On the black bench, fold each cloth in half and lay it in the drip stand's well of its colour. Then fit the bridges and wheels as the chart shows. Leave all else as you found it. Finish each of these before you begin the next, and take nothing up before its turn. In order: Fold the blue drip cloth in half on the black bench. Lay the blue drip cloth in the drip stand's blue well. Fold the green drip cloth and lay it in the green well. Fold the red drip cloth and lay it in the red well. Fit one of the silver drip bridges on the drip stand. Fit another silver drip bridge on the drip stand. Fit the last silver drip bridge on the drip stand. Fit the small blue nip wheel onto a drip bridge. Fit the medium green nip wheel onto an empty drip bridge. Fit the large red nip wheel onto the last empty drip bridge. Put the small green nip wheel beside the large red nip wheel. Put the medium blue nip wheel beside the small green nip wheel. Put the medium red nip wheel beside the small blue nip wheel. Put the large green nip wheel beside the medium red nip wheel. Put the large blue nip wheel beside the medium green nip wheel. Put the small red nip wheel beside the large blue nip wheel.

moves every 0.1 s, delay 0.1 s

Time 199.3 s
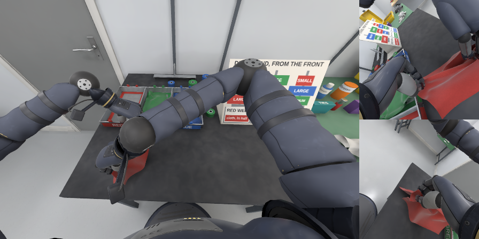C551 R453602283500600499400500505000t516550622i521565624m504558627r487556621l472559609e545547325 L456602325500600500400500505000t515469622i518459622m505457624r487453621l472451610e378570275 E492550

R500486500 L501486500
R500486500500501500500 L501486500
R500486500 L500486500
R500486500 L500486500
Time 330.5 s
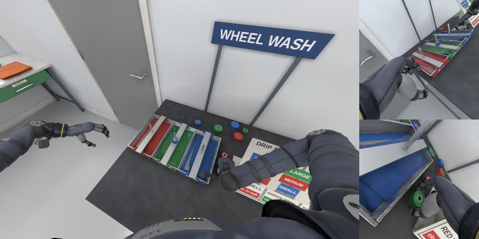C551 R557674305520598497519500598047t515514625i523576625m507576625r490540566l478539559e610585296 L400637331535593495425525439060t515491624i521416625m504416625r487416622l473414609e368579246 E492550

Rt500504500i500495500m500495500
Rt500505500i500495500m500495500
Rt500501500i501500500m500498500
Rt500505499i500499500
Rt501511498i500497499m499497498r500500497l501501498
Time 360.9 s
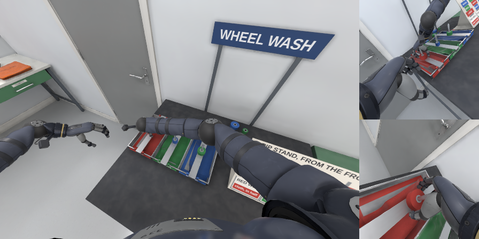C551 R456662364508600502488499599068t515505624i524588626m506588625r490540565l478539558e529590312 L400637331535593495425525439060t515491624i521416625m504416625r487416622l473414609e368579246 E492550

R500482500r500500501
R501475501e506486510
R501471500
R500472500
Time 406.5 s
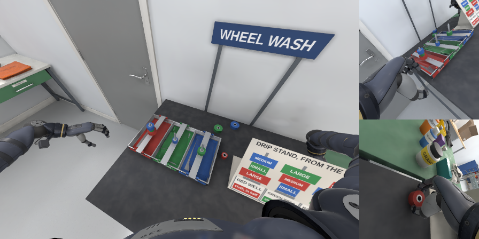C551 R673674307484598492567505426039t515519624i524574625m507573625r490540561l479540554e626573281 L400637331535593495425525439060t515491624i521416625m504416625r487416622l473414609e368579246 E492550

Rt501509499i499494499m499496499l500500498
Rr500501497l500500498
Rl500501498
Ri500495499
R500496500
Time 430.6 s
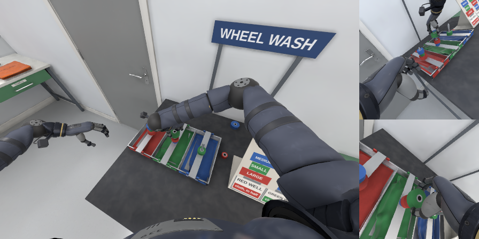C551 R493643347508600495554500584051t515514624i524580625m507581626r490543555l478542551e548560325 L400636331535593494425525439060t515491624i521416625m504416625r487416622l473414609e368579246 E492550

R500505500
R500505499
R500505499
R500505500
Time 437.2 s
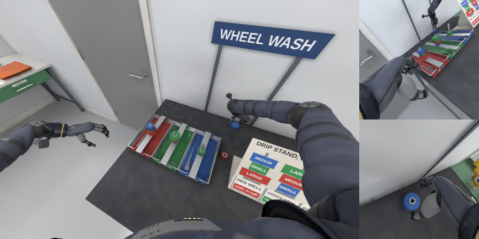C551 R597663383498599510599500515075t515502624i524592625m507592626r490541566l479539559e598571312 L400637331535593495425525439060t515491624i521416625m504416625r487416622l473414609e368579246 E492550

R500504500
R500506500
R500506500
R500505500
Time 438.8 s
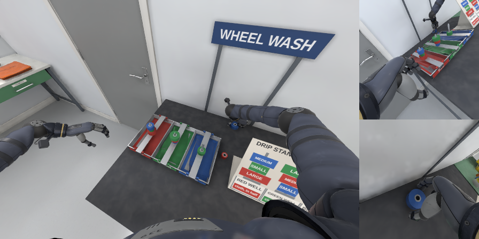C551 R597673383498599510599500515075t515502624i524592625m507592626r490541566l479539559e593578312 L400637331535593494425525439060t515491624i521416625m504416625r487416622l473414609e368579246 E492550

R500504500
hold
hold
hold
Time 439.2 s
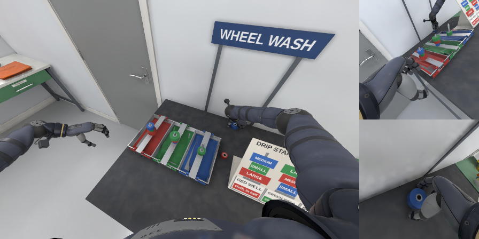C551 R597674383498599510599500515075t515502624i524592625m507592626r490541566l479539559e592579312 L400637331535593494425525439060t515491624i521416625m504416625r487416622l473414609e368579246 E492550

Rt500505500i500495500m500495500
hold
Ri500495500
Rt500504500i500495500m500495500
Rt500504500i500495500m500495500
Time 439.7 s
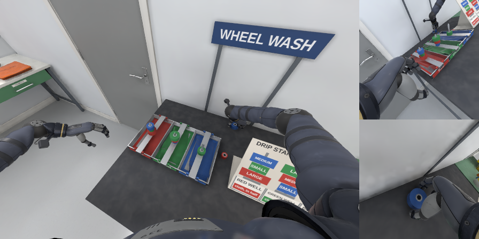C551 R597674383498599510599500515064t515507624i524586625m507586626r490541566l479539559e592579312 L400637331535593494425525439060t515491624i521416625m504416625r487416622l473414609e368579246 E492550

Rt500504500i500495500m500495500
Rt500504500i500495500m500495500
Rt500504500i500495500m500494500
Rt500504500i500495500
Rt500501500i500499500m500499500
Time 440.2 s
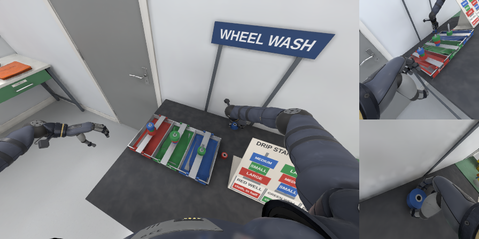C551 R597674383498599510599500515053t515511624i524579625m507580626r490541566l479539559e592579312 L400637331535593494425525439060t515491624i521416625m504416625r487416622l473414609e368579246 E492550

Rt500506500i499498500m500498499r500500499l500500499
Rt500512499i499496499m500496498r500500497l500500497
Rt501514498i499495499m500494498
Rt501513499r500500497
Rt501513499i500492500m499492499r500500497l501501498
Rl501501498
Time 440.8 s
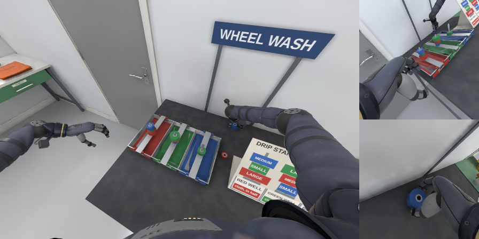C551 R597674383498599510599500515051t515513624i524579625m507579625r490541562l479539557e592579312 L400637331535593494425525439060t515491624i521416625m504416625r487416622l473414609e368579246 E492550

Rr500500497l501501498
Ri499493499r500500497l500500498
hold
Rt501514498m500494499r500501497l500500498
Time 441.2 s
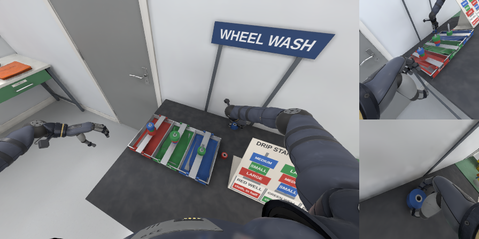C551 R597674383498599510599500515051t515512625i524578626m506578625r490541559l479540554e592579312 L400637331535593495425525439060t515491624i521416625m504416625r487416622l473414609e368579246 E492550

hold
R500498499
R500491499r499501499l500501499
R500482500
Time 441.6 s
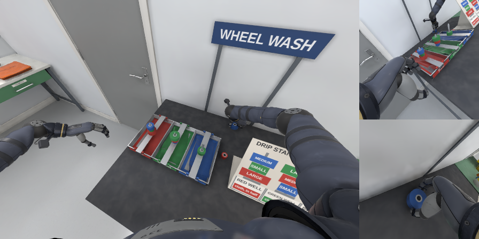C551 R597673383499599510599500515051t515513624i524578625m506579626r490542557l479541552e593578312 L400637331535593494425525439060t515491624i521416625m504416625r487416622l473414609e368579246 E492550

R498474499e511481501
R497471497
R493473495500497500500
R489477493500494499500
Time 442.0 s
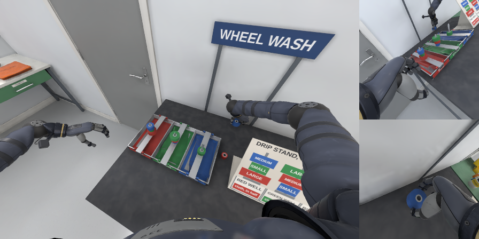C551 R596662382498599511599500516051t515513624i524578625m506579626r490542556l478541552e599570311 L400637331535593494425525439060t515491624i521416625m504416625r487416622l473414609e368579246 E492550

R484480489500492500500
R479482485500492500500
R475484483500492500500
R472485482500492500500e506487498
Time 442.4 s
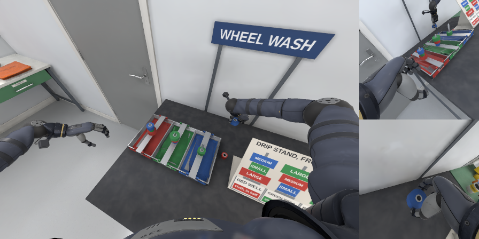C551 R588654377498599511596499526051t515513624i524578625m506579626r490542556l478541552e604565309 L400637331535593494425525439060t515491624i521416625m504416625r487416622l473414609e368579246 E492550

R472486481499492500500
R473486481499492500500
R475487482500492500500
R477488483500492501500
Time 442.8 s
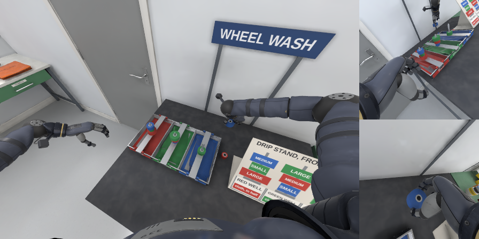C551 R575647368497599510592499540051t515513624i524578625m506579626r490542556l478541552e607560308 L400637331535593494425525439060t515491624i521416625m504416625r487416622l473414609e368579246 E492550

R477488483499492501500
R476488483499491500500
R474489482500491500500e498494502
R474489482500491500500e497493503
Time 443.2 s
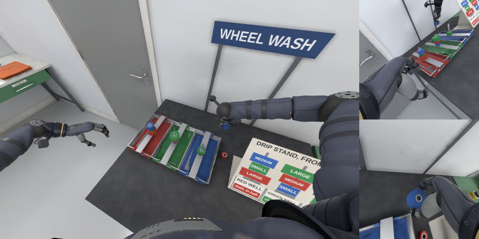C551 R564642360495599509586499551051t515513624i524578625m506579626r490542556l478541552e607558307 L400637331535593494425525439060t515491624i521416625m504416625r487416622l473414609e368579246 E492550

R475490482500491500500t500514498r500501499l500501499e497494503
R476491481500491500500
R476492480500491500500
R476493480499492500500
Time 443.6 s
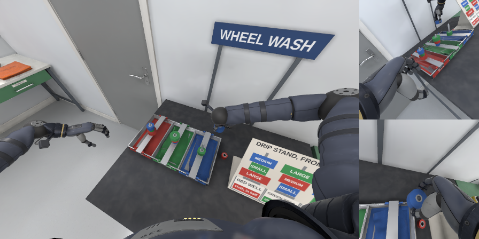C551 R555639353494599509579499561051t514513624i524578625m506579626r490543556l478542551e606557309 L400638331535593494425525439060t515491624i521416625m504416625r487416622l473414609e368579246 E492550

R476495480499492500500
R477497479500491500500
R478498477500492500500e491499507
R478499476500492501500
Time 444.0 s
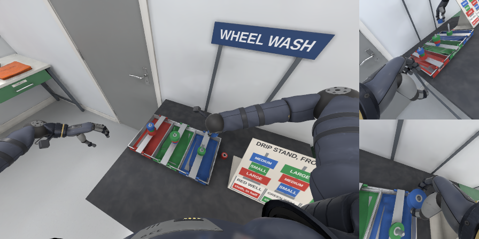C551 R543637343493599508569499572051t514513624i524578625m506579626r490543556l478542551e602557312 L400638331535593494425525439060t515491624i521416625m504416625r487416622l473414609e368579246 E492550

R478499476500492500500
R479499477499493500500
R482500481499495500500
R486502484500496500500
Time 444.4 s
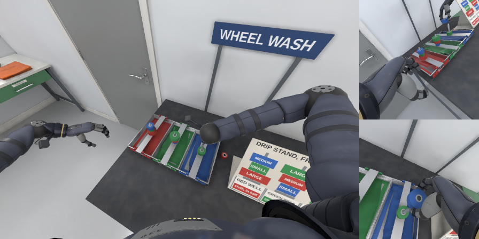C551 R535637334492599507562500578051t514513624i524578625m506579626r490543556l478542551e598559314 L400637331535593494425525439060t515491624i521416625m504416625r487416622l473414609e368579246 E492550

R490505489
R494507493e491505504
R497504497e494501503
hold
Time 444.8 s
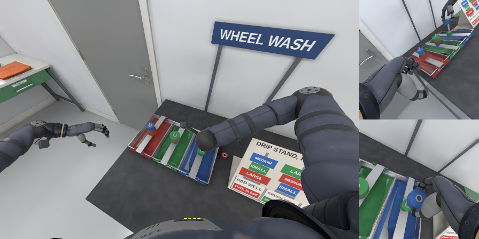C551 R531639329492599507560499580051t514513624i524578625m506579626r490543556l478542551e592561317 L400637331535593494425525439060t515491624i521416625m504416625r487416622l473414609e368579246 E492550

hold
hold
R501500500
R501501500
R501502499
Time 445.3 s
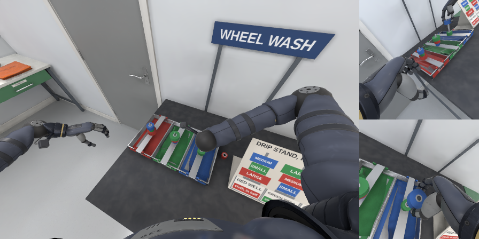C551 R531639329492599507560499580051t514513624i524578625m506579626r490543556l478542551e593561317 L400637331535593495425525439060t515491624i521416625m504416625r487416622l473414609e368579246 E492550

R501503499
R500503500
R500503500
R500503500
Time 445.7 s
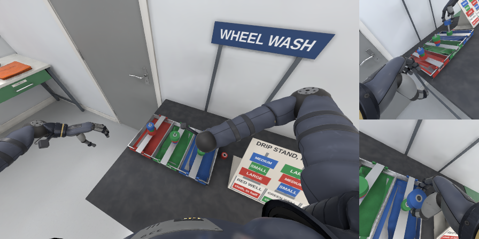C551 R531640329492599507560499580051t514513624i524578625m506579626r490543556l478542551e592562317 L400637331535593495425525439060t515491624i521416625m504416625r487416622l473414609e368579246 E492550

R500503499
R500504499
R500504500
R500504500
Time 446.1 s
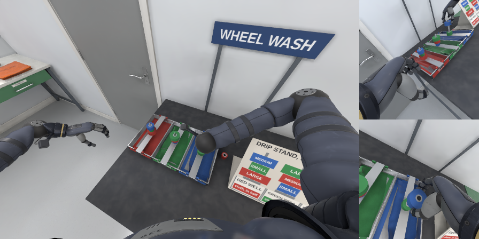C551 R531642329492599507560499580051t514513624i524578625m506579626r490543556l478542551e592563317 L400637331535593495425525439060t515491624i521416625m504416625r487416622l473414609e368579246 E492550

R500504500
R500505500
R500505500
R500505499
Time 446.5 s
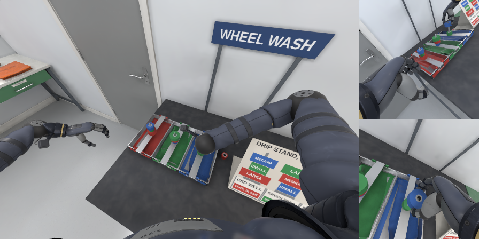C551 R531644329492599507560499580051t514513624i524578625m506579626r490543556l478542551e592564316 L400637331535593494425525439060t515491624i521416625m504416625r487416622l473414609e368579246 E492550

R500505499
R501505500
R500505500
R500505500
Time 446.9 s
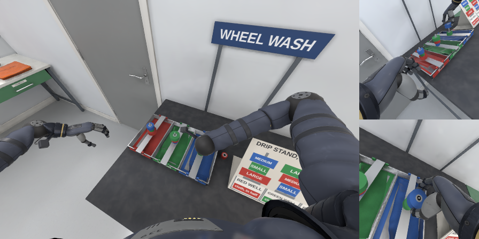C551 R531647329492599506560499580051t514513624i524578625m506579626r490543556l478542551e591566316 L400637331535593494425525439060t515491624i521416625m504416625r487416622l473414609e368579246 E492550

R500505500
R500505500e498500501
R500505500e498500501
R500505500e498503500
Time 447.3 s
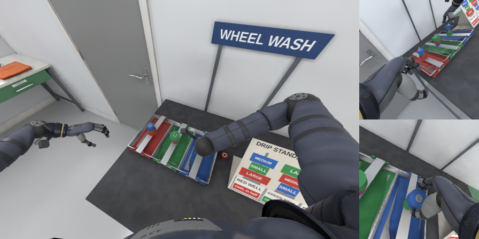C551 R531649329492599507560499580051t514513624i524578625m506579626r490543556l478542551e591567317 L400637331535593495425525439060t515491624i521416625m504416625r487416622l473414609e368579246 E492550

R500506499e499504500
R500505499t502514499m501493498e499503500
R500505500e498503500
R500505500e500504499
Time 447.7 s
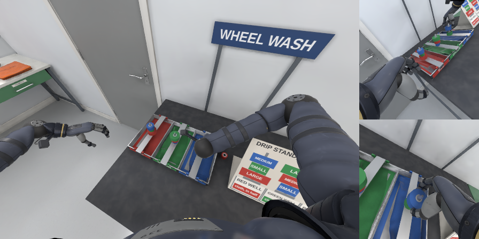C551 R531652329492599507560499580051t515513624i524578625m507579625r490543556l478542551e590569317 L400637331535593494425525439060t515491624i521416625m504416625r487416622l473414609e368579246 E492550

R500505500e502508497
R500505500e503510496
R500505500e503510496
R500505500
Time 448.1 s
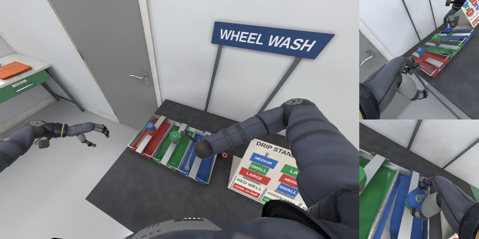C551 R531654329492599507560499580051t515513624i524578625m507579625r490543556l478542551e591572315 L400637331535593494425525439060t515491624i521416625m504416625r487416622l473414609e368579246 E492550

R500505499
R500505500
R500505500
R500504500
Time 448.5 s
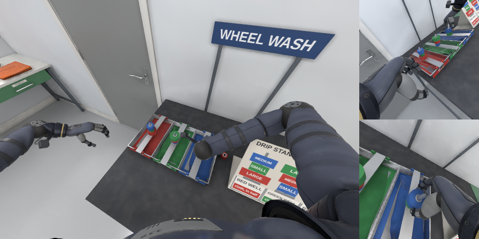C551 R531656329492599507560499580051t515512624i524578625m507579625r490543556l478542551e591574315 L400637331535593494425525439060t515491624i521416625m504416625r487416622l473414609e368579246 E492550

hold
hold
Rt501513499i499494499m500494499
Rt500506500i500497500m500497500
Rt500499500i500501500m500501500
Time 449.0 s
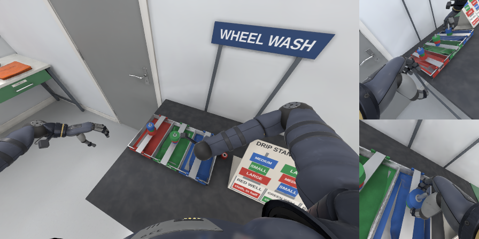C551 R531657329492599507560499580051t515512624i524578625m507579625r490543556l478542551e591574315 L400637331535593495425525439060t515491624i521416625m504416625r487416622l473414609e368579246 E492550

Rt500498500i500502500m500502500
Rt500497500i500503500m500503500
Rt500496500i500504500m500504500
Rt500492500i500509500m500509500r500499502l500499501
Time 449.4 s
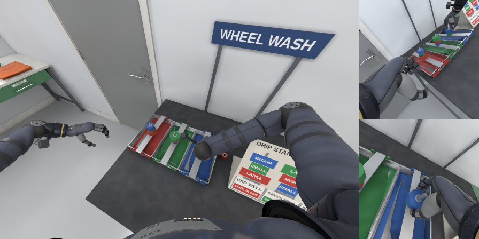C551 R531657329492599507560499580058t515509624i524582626m507582626r490543556l478542551e591574315 L400637331535593495425525439060t515491624i521416625m504416625r487416622l473414609e368579246 E492550

Rt500495500r500498506l501497503
Rr500499504l501498506
Rr500499503l501499504
Rr500499505l500500502
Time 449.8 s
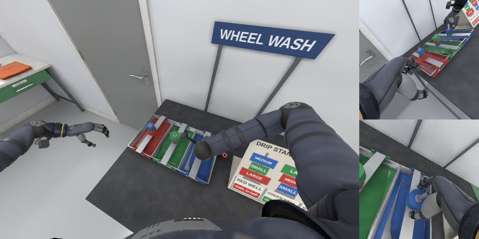C551 R531657329492599507560499580070t515504624i524589625m507590626r490541560l479540555e591574315 L400637331535593494425525439060t515491624i521416625m504416625r487416622l473414609e368579246 E492550

Rm499500500l500500502
Rr500500505
R500497499r500500502
R500492499l500500502
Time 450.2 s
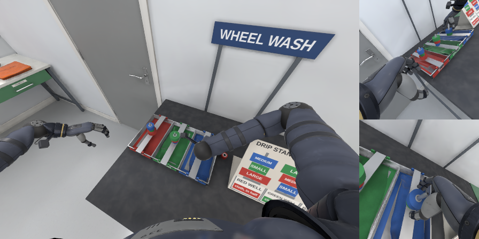C551 R531656329492599507560499580070t515504624i524589625m506590626r490540566l478540557e591574315 L400637331535593494425525439060t515491624i521416625m504416625r487416622l473414609e368579246 E492550

R500485500
R500480500
R500478500e504486502
R501478500l501499501
